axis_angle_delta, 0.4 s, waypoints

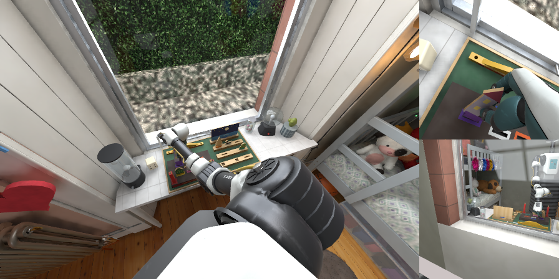R 534 -300 818, -27 37 -89, 77 -47 -43, 1, tips 15 38 124, 24 53 126, 7 54 125, -10 43 56, -22 41 51. Base. Head -47 49. Camera 55 -74 1547, 44 -47 -76, -73 -68 0

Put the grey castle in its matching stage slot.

position: -1.1 0.2 0.3; rotation: -0.47 -0.88 -0.01 9.6; gripper: 0.0; thumb: 0.3 1.8 -0.7; index: -0.3 -1.1 -0.4; middle: -0.1 -0.8 -0.4; ring: 0.0 -0.1 0.0; little: 0.0 0.0 0.0
base: 0.0 0.0 0.0
head: 0.1 0.0
